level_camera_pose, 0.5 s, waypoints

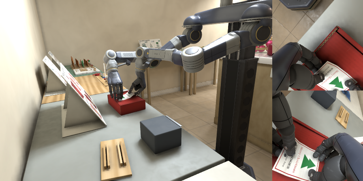R -116 325 944, 0 100 0, 29 0 -96, 26, tips 15 26 124, 21 67 125, 4 67 125, -12 68 122, -28 70 109. L -50 321 976, -76 63 -18, -60 -77 -19, 0, tips 15 -40 125, 23 -55 124, 6 -53 125, -10 -43 56, -22 -41 51. Base. Camera 397, -2 30 95, 100 6 0
R471581486500600500529500404026t500500500i500500500m500500500r500500500l500500500 L488580494424563482440423481000t500500500i500500500m500500500r500500500l500500500 B500500500

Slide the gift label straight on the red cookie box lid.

R471583486500600500529500404017t500505500i500497500m500498500l500501500 L487580494425563482440423481016t500508500i500494501m500486500r500503508l500501504
